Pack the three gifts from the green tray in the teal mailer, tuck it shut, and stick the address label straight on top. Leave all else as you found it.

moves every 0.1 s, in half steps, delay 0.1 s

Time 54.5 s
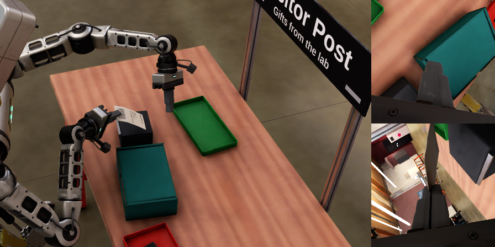C542 R463817604555528578464593492000e429844501 L503811604510587451442465426000e428773649

R558486387497502510500e505458389 L486524478505548472500
R553500383496500512500e487458383 L481530472507560466500
R549512383498500513500e471454382 L481528472507562466500
R547522381498500513500 L480530469507560466500
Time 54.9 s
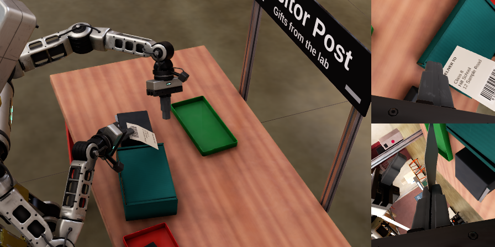C542 R475816579553534577456589490000e427835477 L499816598510587451412485454000e427776652

R544524389496500512500 L481530472507560466500
R527514431 L481530472507560466500
R507506476 L481530472507562466500
R501502498 L481530472507562466500
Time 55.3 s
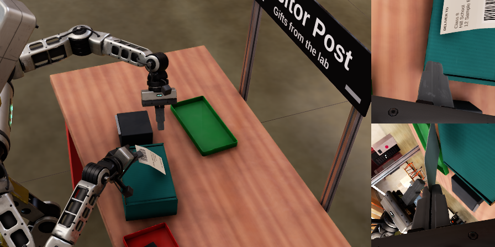C542 R481820563551538577451587489000e421827463 L495823592510587451401510497000e426780654

L481530472507560466500
L481530472507560466500
L482528473508556469500
L489518485504536481500
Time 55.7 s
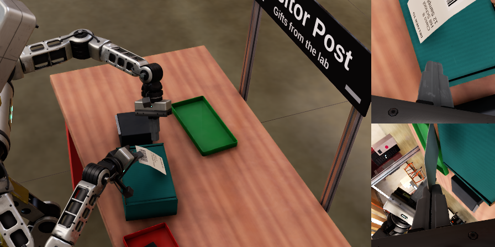C542 R481820563551538577451587489000e421827463 L491829586511587451414533540000e427785655

L495506494500514493500
L500500500
hold
hold
hold
